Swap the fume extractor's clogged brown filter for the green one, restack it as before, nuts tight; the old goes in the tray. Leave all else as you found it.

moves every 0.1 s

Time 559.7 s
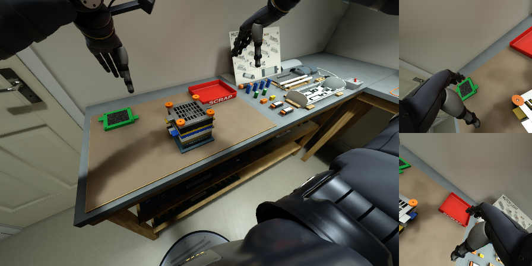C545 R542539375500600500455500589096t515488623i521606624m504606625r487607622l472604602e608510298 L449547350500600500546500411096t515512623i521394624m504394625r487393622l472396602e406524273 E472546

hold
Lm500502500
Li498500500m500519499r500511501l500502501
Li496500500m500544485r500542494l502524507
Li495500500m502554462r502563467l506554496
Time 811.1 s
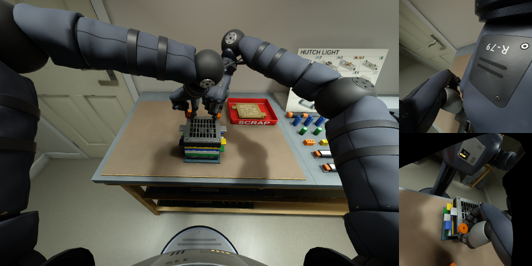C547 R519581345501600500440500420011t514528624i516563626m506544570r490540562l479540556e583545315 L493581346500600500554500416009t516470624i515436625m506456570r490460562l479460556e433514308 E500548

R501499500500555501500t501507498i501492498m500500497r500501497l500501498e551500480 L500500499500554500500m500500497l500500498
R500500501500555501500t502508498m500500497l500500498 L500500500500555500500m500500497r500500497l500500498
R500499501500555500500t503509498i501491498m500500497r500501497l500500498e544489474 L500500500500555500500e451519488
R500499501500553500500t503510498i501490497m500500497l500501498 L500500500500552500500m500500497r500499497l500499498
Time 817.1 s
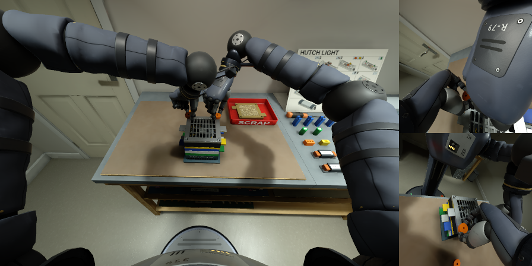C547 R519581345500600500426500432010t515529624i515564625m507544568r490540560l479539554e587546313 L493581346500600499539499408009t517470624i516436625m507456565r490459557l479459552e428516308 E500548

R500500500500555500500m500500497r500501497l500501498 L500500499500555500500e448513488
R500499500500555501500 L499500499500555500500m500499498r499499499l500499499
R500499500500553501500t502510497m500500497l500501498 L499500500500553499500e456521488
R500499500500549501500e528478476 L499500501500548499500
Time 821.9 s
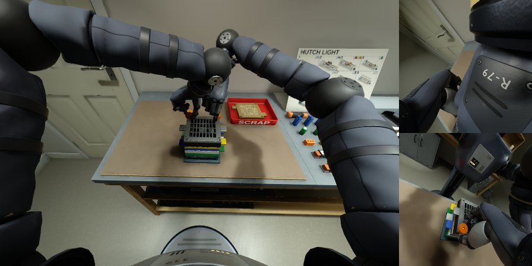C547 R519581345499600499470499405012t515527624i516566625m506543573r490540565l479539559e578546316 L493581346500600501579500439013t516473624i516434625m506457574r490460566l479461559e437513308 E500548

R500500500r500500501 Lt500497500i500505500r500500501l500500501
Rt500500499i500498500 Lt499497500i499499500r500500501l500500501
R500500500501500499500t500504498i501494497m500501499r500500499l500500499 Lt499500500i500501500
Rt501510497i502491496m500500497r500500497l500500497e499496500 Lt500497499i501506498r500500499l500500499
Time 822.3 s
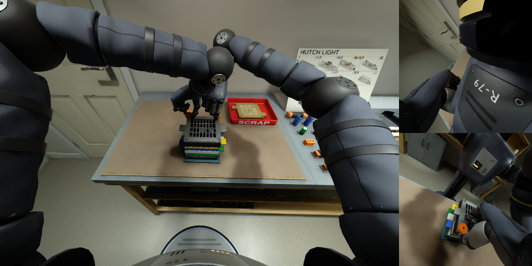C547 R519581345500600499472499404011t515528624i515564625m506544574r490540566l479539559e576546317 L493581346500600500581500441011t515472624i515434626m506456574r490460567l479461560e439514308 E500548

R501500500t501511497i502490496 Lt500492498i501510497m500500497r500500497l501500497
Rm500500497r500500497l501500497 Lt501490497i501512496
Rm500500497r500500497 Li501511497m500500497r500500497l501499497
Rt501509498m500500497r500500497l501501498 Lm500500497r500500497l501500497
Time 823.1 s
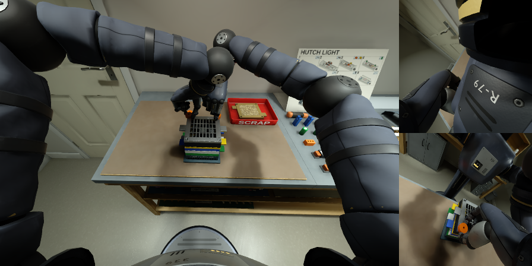C547 R519581345500600499472500404010t515529624i515564625m506544566r490540558l479540553e576545316 L493581346500600500580500441009t515470624i515436625m506456567r490460559l479461554e439514308 E500548

Rm500500497l500501498 Lm500500497r500499497l500499498
Rm500500497r499501498
R501499500500502500500 L501499498500501500500
R501500500500519500500m500501499r500501499l500501499 L501499499500518500500m500499498r500499499l500499499
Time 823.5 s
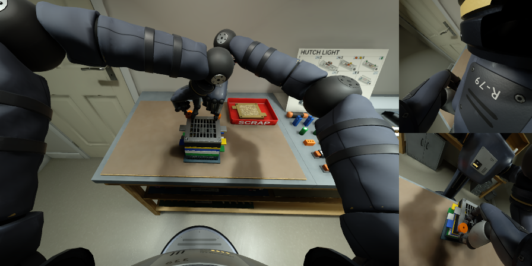C547 R519581345500600499467500405010t515529624i515564625m507544563r490541556l478541551e577545316 L493581346500600500578500437009t515470623i515436625m506456564r490459557l479460552e439514308 E500548

R501500499500540500500e536501490 L501500499500540500500e466497493
R501499499500552500500r500502499 L501499499500552499500
R500499500500555500500e551498478 L500499499500555499500t500491498r499498499l500499500
R500499500500556501500 L500500499500555500500
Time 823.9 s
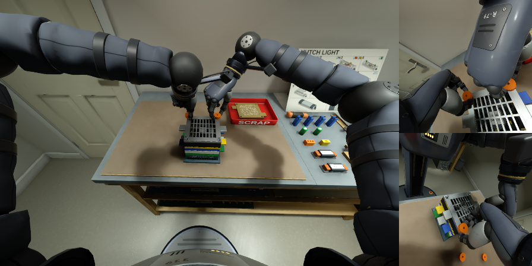C547 R519581345501600500411501454010t514529624i515564625m507545563r490543556l478542551e594545310 L493581346500600500512500401010t516470624i515436625m506455563r490458556l478458551e421515305 E500548

R500499500500555501500e543489473 L501500499500554500500e453519489
R500499499500551501500 L501500500500551500500
R500499499501547501500e525478477 L500500500500547499500
R500499500501545501500e516472480 L500500500500544499500
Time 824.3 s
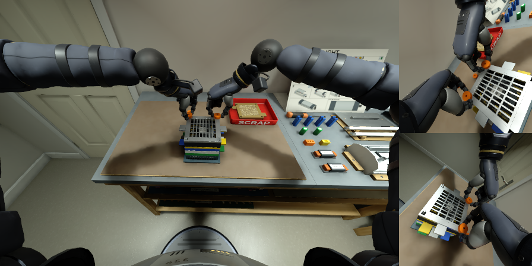C547 R520581345501600500404501528010t514529624i515563625m507545563r490543555l478542551e609539300 L493581346500600499441499419010t515471624i515437625m506455563r490457556l478458551e404525301 E500548

R500499499500543501500t503508498i501492498 L500500500500542500500
R500499499500541501500t503505499i501496499 L501500500500541500500
R500499499500540501500t503504499m500500501r500499502l500500501e493471493 L501500501500541500500
R499499499500540500500t503505499i501495499m500500502 L500500501501541500500
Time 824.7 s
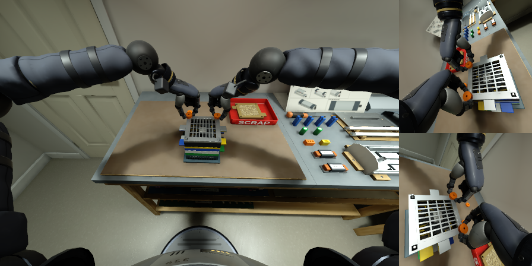C547 R520581345500600500438500578011t514529624i516564625m507544563r490543557l478542551e610526295 L493581346499600500405499468011t517472624i515438625m506455563r490457556l478458551e400535303 E500548

R499500499500541500500t502507498i500493498m500500501r500500501e478470502 L500500500501541500500t498489497i501508498
R500500500500546500500t502508499i501491498 L501500500500545500500
R500500500500550500500t502509498i501490497m500500499r500501499e460472510 L501500500500550500500
R499500500500553500500i502489497 L501500501500553500500
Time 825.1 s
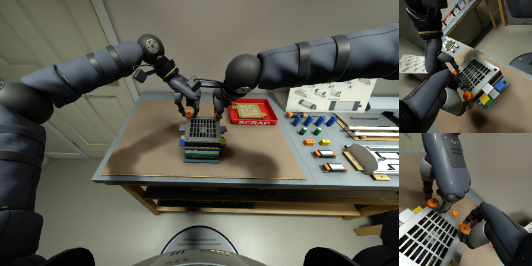C547 R520581345499600500503500600010t514529624i515564625m507544564r490543557l478542552e597514297 L493581346500600500407500537010t517472624i515437625m506455563r490457556l478458551e408544310 E500548

R500501500500555500500t503510498i502488497m500501499e447481514 L501500501500555501500
R500501500499555500500l500500499 L502500501500556501500
R500501500499554499500t502508498i501490497e448494512 L502500500500554501500t497491498e553497515
R499501499499537499500t501504499i500496499l501500500 L502500500500537501500t499496499i501503499
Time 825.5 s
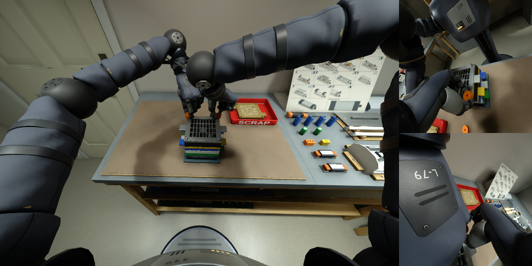C547 R520581345499600501568500573010t514529624i516564625m507545563r490543556l478542551e576509303 L493581346501600500454501589010t517471624i515437625m506455563r490457556l478458551e429546318 E500548

Rt500499500i500501500m500499500l500500501 L502499500500515502500t500501500i500499500
R500500499499503500500t500498500i500502500 Lt500502500i500498500
Rt500497500i500503500 Lt499503500i500498500
R499501499t500496500i500504500 Lt499504500i500496500
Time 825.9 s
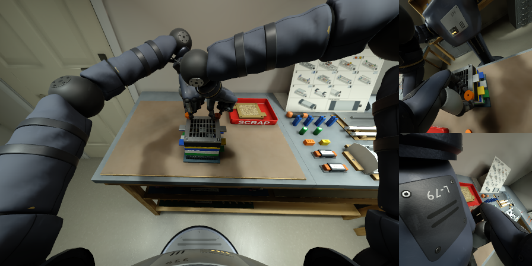C547 R520581345500600501577499564013t514527624i515566625m507544563r490543556l478542552e572509304 L493581346500600500466500594014t518474624i515435625m506455563r490457556l478458551e433546318 E500548

Rt501495500i500505500m500499504r500498503l501499502 Lt498506500i499494500m500501504r500501504l501502502
Ri500504500m500500506r500499503l501499503 Lt498504500m500501506l500501503
Rt501497500m500501507r500498506l501497504 L500500500i500497500m500500506r500502507l501502505
Rm500500506r500499504l501498503 Li500498500m500500503l500501504
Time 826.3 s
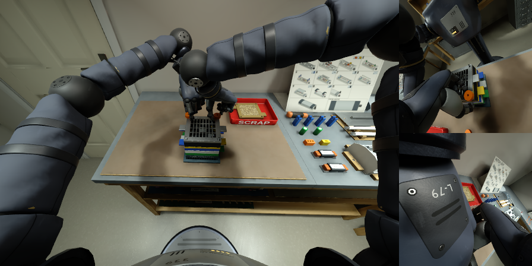C547 R519581345500600501577500564021t515522624i515572625m507544570r490541561l478539555e572509304 L493581346500600500466500594021t516479624i515428625m506456569r490459562l478460556e433546318 E500548

R500500500500498500500m500499505r500500503l501498503 L500500500500499500500m500500502r500499503
R500500500500481500500r500500502l500500502 L500500500500482500500m500500502r500500502l500500502
R500499500500460500500r500500502l500500502e536501491 L500500500500460500500m500500502r500500502e460502491
R501498499500449500500r500500502 L499500499500448500500m500500502l501500502
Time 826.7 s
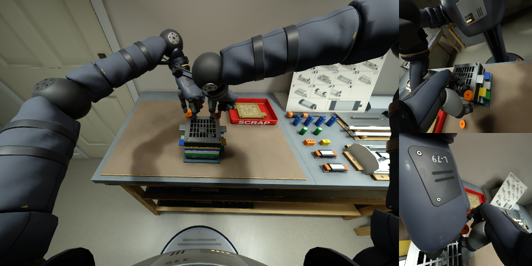C547 R519581345500600500555500584021t515522624i515572625m507543574r490541564l479538558e579509302 L494581346499600500440500580022t516479624i515427625m506456571r490459565l478460558e426546316 E500548

R501499499500446500500r500500502l500501501e553513487 L499499499500445500500m500500502r500501501e448497481
R501500499500446500500r500499501l500501501 L500499499500446499500m500500502
R501500500500447501500r500499501e547523486 L500499500501447499500m500500502e459487478
R501499501500451501500 L500500500501451499500m500500502
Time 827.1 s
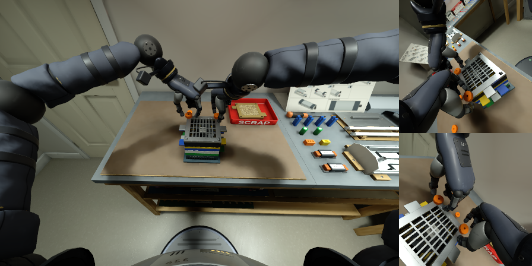C547 R519581345500600499468501595021t515522624i515572625m507543574r490540566l478539559e600516296 L493581346499600500400499502022t515479624i515427625m506457573r490460566l479460559e406543308 E500548

R501499500501456501500 L500499499500456499500e479473481
R500500500501459501500 L500499499500459499500
R500500501500461500500 L500499500500460500500
R500500501500461500500e508537509 L500500500500460500500e503470491
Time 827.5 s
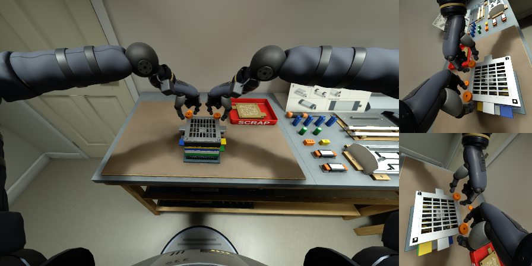C547 R519581345500600500419500559021t515522624i515572625m507543574r490540566l478539559e610527295 L493581346499600500417499444022t515479624i515427625m506457574r490460566l479460559e399532302 E500548

R500500501500460500500e502546515 L501500500500460500500
R502501501500459500500 L501500500500458500500e515480501
R501501500500457500500 L501500500500457500500e519494510
R500500500500453500500 L500500501500453499500
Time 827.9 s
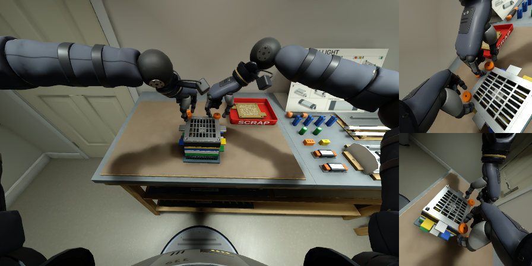C547 R519581345500600499400500499021t515522624i515572625m507543574r490540566l478539559e607542302 L493581346500600500467500406022t515479624i515427625m506457574r490460566l479460559e405523302 E500548

R499500501500448500500 L499500501500448499500
R499501500500445500500 L500500500500445500500
R500501500500445500500t500501500i499498500 L501500500500445501500t499499500i500502500e553481510
R500501500501445500500t500509500i500490500 L500500500499445501500t499490500i500510500e555483507
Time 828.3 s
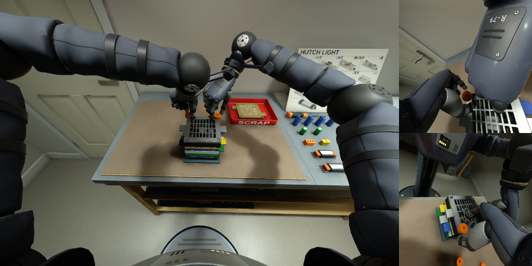C547 R519581345499600499433499426020t515522624i515571625m507543574r490540566l478539559e590548312 L493581346501600500546500411021t515478624i515428625m506457574r490460566l479460559e424516307 E500548

R500500500501446499500t500503500i500497500e451493515 L500499499499445500500t500498500i501503500
R499500500501462499500t500499500i500498500 L500499498500461500500i500502500
R499499500500484499500t500503500i500499500 L500500499500484501500t500496500i500503500
Rt500504500i500499500 Lt500496500i500501500
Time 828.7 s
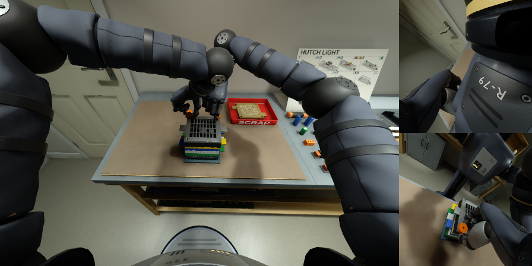C547 R519581345499600499472498404013t515527624i515567626m507543574r490540566l478539559e576546316 L493581346500600501581500441013t515473624i515433626m506457574r490460566l479460559e439515309 E500548

R501500499501500499500 L501500499499500500500t500495500
R500500500501500499500t500499500i500498499 Lt500496500
R500500500t501504499i501494499r500500499 Lt500498499i500506499
Rt501506499i501492499m500500497r500500497l501500497 Lt500495498i500509498m500500497r500499498l500500498
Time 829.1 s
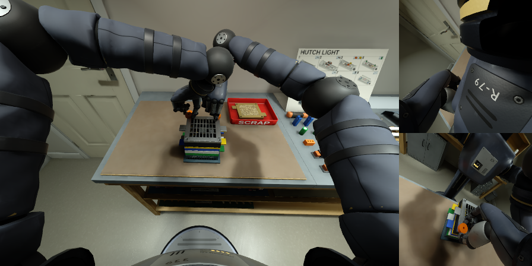C547 R519581345500600499472499404011t515528624i515565625m507543574r490540565l478539559e576546317 L493581346500600500581500441011t515470624i515433626m506456574r490460566l479460559e439515309 E500548

Lt500497499i500507499r500500497
R501500500500507500500t501506499i501492498m500500497r500500497e507498498 L501500500500507500500t500496499m500500497r500500497l500500497
R501500500500528500500m500500497r500500497l500500498 L501500500500527500500m500500497r500500497
R500500500501546500500t502507498i501491497m500500497l500500498e542500487 L500500499500546500500i501507498m500500497r500500497l501499498e461499492
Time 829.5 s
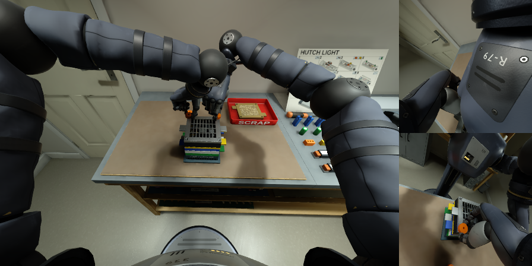C547 R519581345500600500447500415010t514529624i516564626m507543569r491540561l479539556e581546315 L494581346500600500561500421010t516470624i515434626m507456570r490460562l478460556e435515308 E500548

R501500500500554500500t502509498m500500497r500500497l500501498 L500500499500553500500t499494499m500500497l501499498
R501500500500555500500t502510497i501490497m500500497r500500497l501501498e550497477 L500500499500555500500t499493498i501507498m500500497r500499498l500499498e449510489
R500500500500555501500t502511497i501489497m500500497l500501498 L500500500500555499500t499492498i501508498m500500497r500499498l500500498
R501499500500554501500m500500497r499501498l500501498e540488474 L499500500500554499500t499491498i501509498m500500497r500499497l500499498
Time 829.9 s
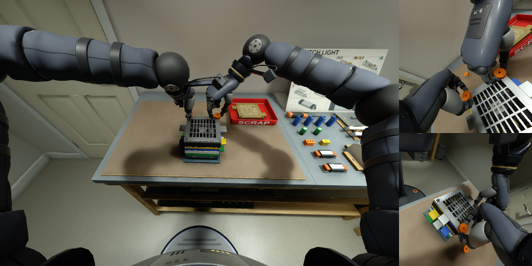C547 R519581345501600500404501472010t514529624i515564625m507543566r491540559l479540553e601544306 L494581346500600499494499400010t516470624i515435625m507456566r490459559l478459554e414519304 E500548

R500499500500550501500m500501498 L499500500500549499500t500490497i502510497m500500497l500499498
R500499500501546501500m500501498r500501499l500501498e521473478 L500500501500545499500m500499498r500499498l500499498
R500499499501544501500 L500500501500543499500t499489497m500499498
R500500499500542501500m500501499r500501499 L500499501500542499500t499489497i501508498r500499499
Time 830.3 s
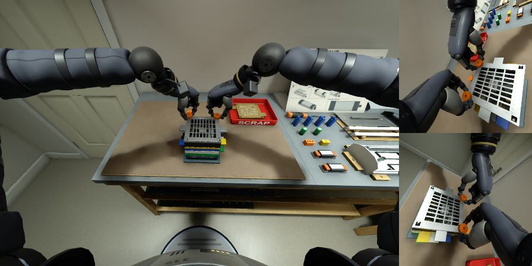C547 R520582345500600500413500549010t514529624i515564625m507544563r490541557l478542551e611534297 L493581345499600499425499434010t516471624i516437625m507455563r490458557l478458551e401529302 E500548

R499500499500540501500 L500499502500541499500
R499499499500540500500e489471496 L500500502500541499500
R499500500500541500500r499501499e482468499 L500500502500541499500
R499500500500542499500 L501499502500542499500
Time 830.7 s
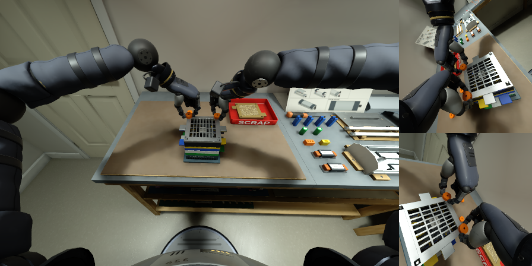C547 R520581345499600500450500586010t513529624i515564625m507545563r490542556l478542551e607522295 L493581345499600500402499482010t516471624i516437625m507455563r490458556l478458551e401539305 E500548

R499500499500547499500e465471509 L501500502500547500500
R499500500500551500500 L501500502499551500500
R499500500500553500500e448478514 L502500502499553499500
R498500500500555499500t505510498r500501500 L502500501499555499500
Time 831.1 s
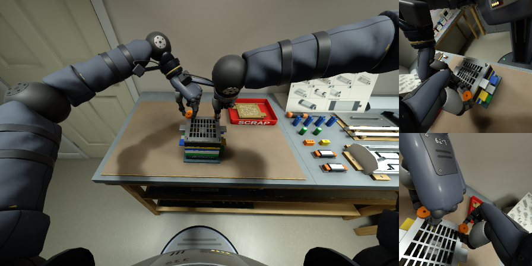C547 R520581345499600500532500595010t513529624i515564625m507545563r489542556l478542551e590512300 L493581346500600501421499562010t518471624i516437625m507455563r490458556l478458551e415546313 E500548

R498500500500555499500e444489513 L502500501499556500500t496489497r499499499e555499517
R498501500500548499500t503507499i501492498 L503500501499549500500t497493498i501505498r500499500
R499500499499527499500t500502500i500498500r500499500 L504499500499528500500t499499500i500502500r501500500e529494505
R499500499499509500500t500499500i500501500 Lt501502500i500499500r500501500e511493501
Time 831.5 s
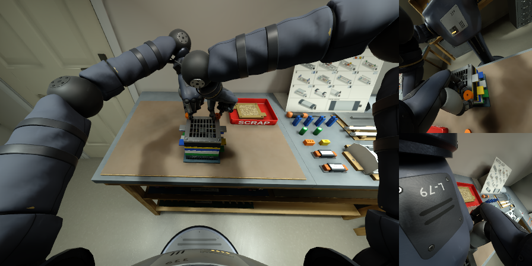C547 R520581345500600501577500564012t513528624i515565626m507545563r490542556l478542551e573509304 L493581346501600500466500594011t517472624i516436625m507455563r491457556l478458551e433546318 E500548

Rt500498500i500502500 L501499499500501501500t501503500i500498500
Rt500496500i500503500 Lt500504500i500497500
R499500500t500494500i500505500m500500501r500500501l500500501 Lt500505500i500495500m500500501r500500501l500500501
Rt501495500i500505500m500499505r500500503l500499504 Lt499504500i500495500m500501505r500502503l500502504
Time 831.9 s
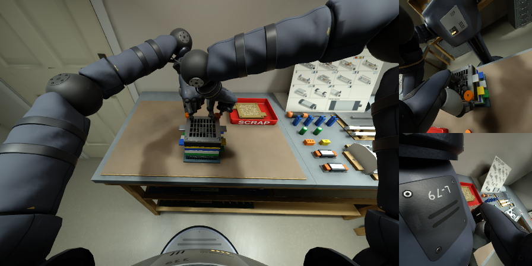C547 R519581345500600500577500563019t513524624i515570626m507545563r490542557l478542551e572509304 L493581346500600500466500594018t518477624i516431625m507455563r490458557l478458552e433544318 E500548

Rt502497500m500498507r500499503l501497504 Lt498503500i500496500m500501506r500501506l500501503
Rm499498508r500499507l500499504 L500500500m500500506r500501504l501502505
Rm499500506r500499505l500500503 Lt498501500m499500506l500500503
R500500500500493500500r500499504l500500503 L500500500500493500500m499500505r500500502l500500502
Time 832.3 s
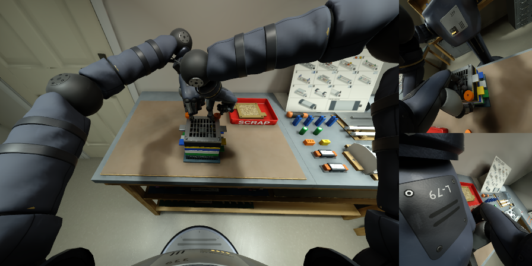C547 R519581345500600500576500565021t514522624i515573626m506543572r490541564l478540556e572509304 L493581346500600500465500594021t516479624i516428625m506456572r490460562l478460557e433544318 E500548

R500500500500472500500r500500502e523499494 L500500500500473500500t499500500i499499500l500500502
R500499500500454500500m500500502r500500502l501500502 L500500500500454500500m500500502r500500502
R500499499500447500500e550508488 L500499499500446500500r500500502e448499484
R501499499501446500500m500500501l501500501 L500499499500445499500r500500502l501500501
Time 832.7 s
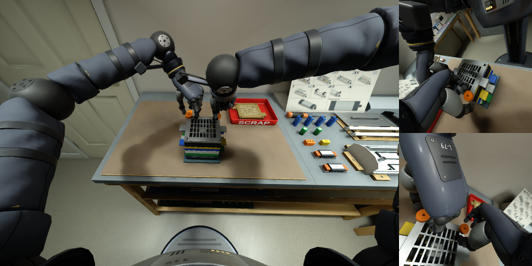C547 R519581345500600500519500598021t514522624i515573626m506543574r490540566l479540559e587511300 L494581346499600500414499551022t515479624i515427625m506457574r490460564l478460558e418545314 E500548

R501499499501446500500 L500499500501446499500r500500502e454489477
R501500500500448500500l500499501 L500500500500448499500
R501500500500453501500e534523489 L500500499500453499500l500501501
R501499501500458501500 L500500499500458499500
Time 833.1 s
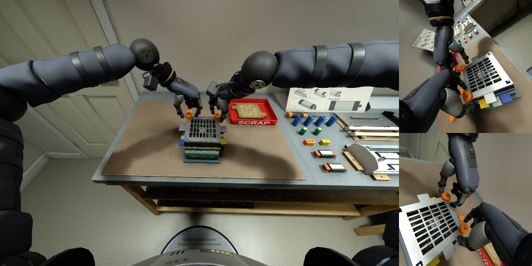C547 R519581345500600500447500585021t514522624i515573626m506543574r490540566l478539560e605521295 L493581346499600500402499479022t515479624i515427625m506457574r490460566l479461560e402539305 E500548

R500499501500460501500 L500499500500460500500e491472486
R500500501500461501500e512531504 L500499500500460500500
R501501501500461500500e506540511 L500500500500460500500
R501501500500460500500 L500500500500460500500
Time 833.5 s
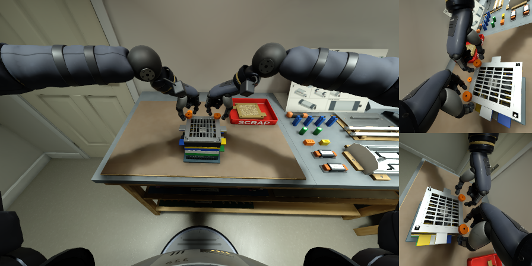C547 R519581345500600500409500541021t514522624i515573626m506543574r490540566l478539560e611534297 L493581346499600500431499428022t515479624i515427625m506457574r490460566l478461560e401526300 E500548

R501500501500458500500 L500500500500458500500e516487505
R500500500500455500500 L500500500500455500500e522496512
R499501500500450500500 L500500501500450500500
R499501500501447500500 L500500501500447500500
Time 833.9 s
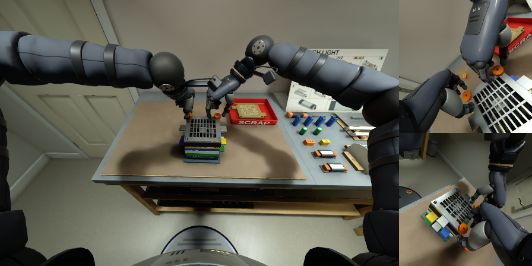C547 R520581345500600499404500471021t514522624i515573626m506543574r490540566l478539560e603544305 L493581346500600500495500400022t515479624i515427625m506457574r490460566l478461560e411521304 E500548

R500501500501446500500e456508525 L501500500500445500500e550482512
R500500500500445500500t500504500i500493499 L501500499500445500500t500495500i500504500e555480508
R499500500500445499500t500508500i500490500 L500500499500445501500t500488500i501511500
R499500500501450499500t501504499i501495499m500500499r500500499l500500499 L500500499499450501500i501511500e545497507
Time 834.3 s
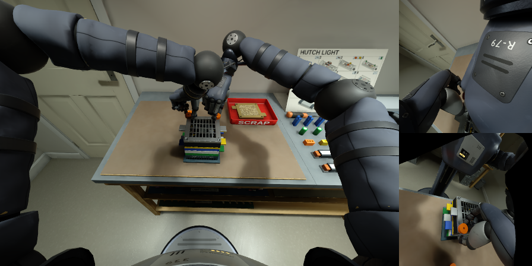C547 R519581345499600499456499410013t515527624i515566626m506543574r490540566l478539560e583546315 L493581346500600501569500428011t515471624i515433626m506457574r490460566l478461560e432514308 E500548

R499500500500470499500t500502500i500497500m500501500r500500501l501500500 L500500499499470500500t500496499i500504499m500500499l500500499
R500500500i500498500r500500501 Lt501495498i501506498m500500497r500500497l501500498
R501500499501499499500t500505500i500493499m500500499r500500499l500500499 Lt501491497i501509497l501500497
Rt501507499i501491498m500500497r500500497l500500497 Lm500500497r500500497
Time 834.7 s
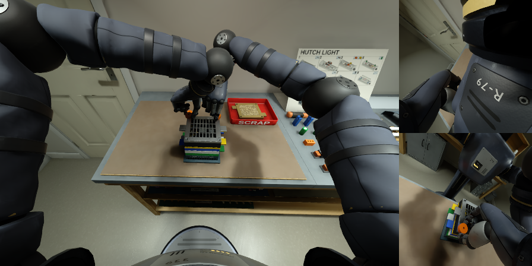C547 R519581345500600499472499404011t515527624i515564625m506544573r490540566l479539559e576546317 L493581346500600500580500441009t516469624i516435625m506456571r490460563l479461557e439514309 E500548

Rt501504499i501495499 Lt500492498i501510497m500500497r500500497l501499497
R500500500500505499500t501505499i501494499m500500497r500500497l501501497 L501500499500505500500m500500497r500500497
R500500500501525499500t501506499m500500497r500500497e522498494 L500500499500525500500m500500497r500500497l500500498
R501500500501545500500t501507499i501492498m500500497r500500497l500501498 L500500499499545500500m500500497r500500497l500500498
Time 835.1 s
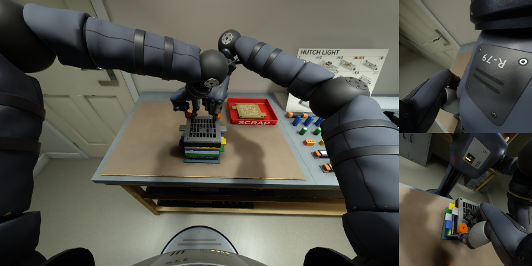C547 R519581345501600500449500414011t514528624i516564626m506544569r490540562l479540555e580546315 L493581346500600500563500422009t516470624i516435625m506456568r490460560l479461555e435514308 E500548

R501500500500554500500t501508498m500500497r500500497l500500498e550500482 L500500499500553500500e453504491
R500500501500556501500t502508498i501490497m500500497l500500498 L500500499500555500500m500500497r500499498l500499498
R500499500500556501500t502509498i501489497m500500497r500501497l500501498e548493474 L500500499500556500500
R500499500500554501500t503510497m500500497l500501498 L500500500500555499500
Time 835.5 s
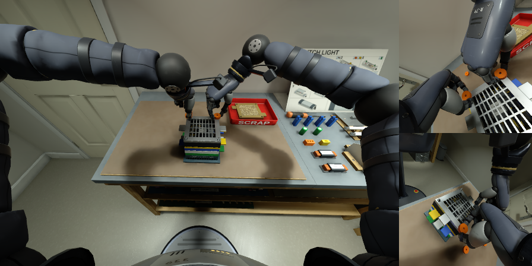C547 R519581345501600499402500480008t514530624i515562625m506544565r490541558l479540553e600544307 L494581346499600499486499401007t516468624i516437624m506456564r490459558l479460552e414518304 E500548

R500499500501550501500m500500497r500501498e531482476 L499499500500550499500t499492498i501508498m500499498r499499498l500499499e461520488
R500499500501546501500m500501498r500501499l500501499e521473478 L499499500500546499500
R501499500500543501500t502509498i501492498r500501499l500501499 L500500501500544499500r500499499l500499499
R500499500500542501500t503510498i502490497r500501499 L499500502501542499500t498491497r500499499
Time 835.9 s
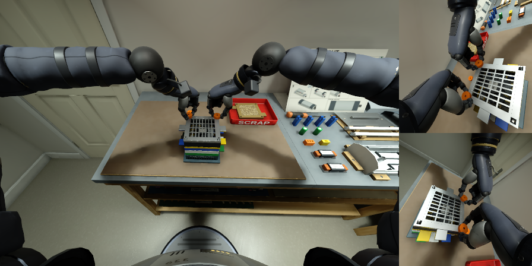C547 R520581345500600500412500547008t514530624i515562625m506545563r490542557l479542551e610535297 L494581345499600499426499433007t517468624i516438624m506455563r490458556l479459551e401527301 E500548

R500500500500541500500 L499499502501541499500t498491497i501508498
R500500499500541500500e491471495 L499500502500541499500
R499500499500541500500e483469499 L500500502500541499500
R499500499500542500500e475469503 L500500503500542499500t496490497i501508498
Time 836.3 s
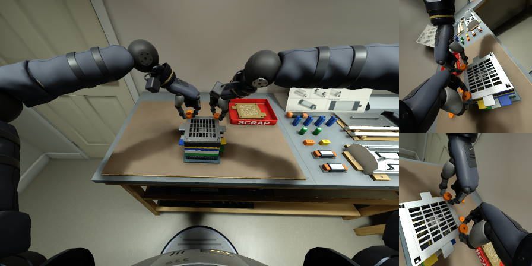C547 R520581345499600500455500589010t513529624i516563626m506545563r490542556l478542551e607523295 L493581345499600500401499488009t518470624i516438624m506455562r490457555l479458551e401538305 E500548

R499500500499546500500 L500500503500547500500
R499500500499551500500e456473512 L501500503500551500500
R499501500500554500500t506509498r499501499 L502500503500554499500
R499501500500555499500e445482514 L502500503500555499500t493489497
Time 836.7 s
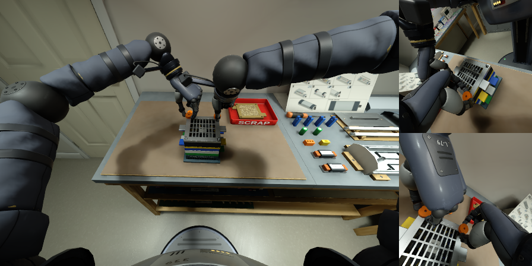C547 R520581345499600501530499596010t512529624i516564626m506545563r490543556l478542551e591512299 L493581346500600501420499560009t519470624i516437625m506455562r490457555l479458551e414546313 E500548

R499500500499555499500t508510498 L502500502499556500500
R499501499499550499500t506507499i500492498e451495511 L503500502499551500500t494493498i501506498
R499501499499530499500t502502500i500498500 L504499501499530500500t498498500i500502500
R499500498499511500500t500499500i500501500 L504499500500510500500t499502500i500499500
